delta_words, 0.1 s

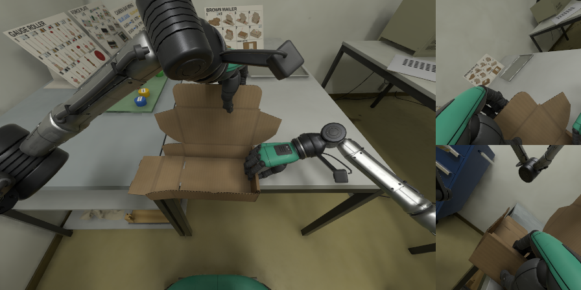R 114 427 248, -36 93 -4, -93 -37 -7, 9, tips 15 39 121, 20 63 125, 4 62 123, -13 61 121, -28 63 109. L 36 201 315, 12 96 26, -36 29 -89, 40, tips 15 -20 124, 21 -74 125, 4 -75 125, -12 -75 121, -28 -77 109. Base. Head 0 34. Camera 1186, 0 75 66, 100 0 0

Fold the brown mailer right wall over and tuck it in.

R up 6 away 1 tipright 3 close 1t500500500i500499500m500500500r500500500l500499500 L right 0 close 1t500500500i500500500r500500500l500500500 B500500500
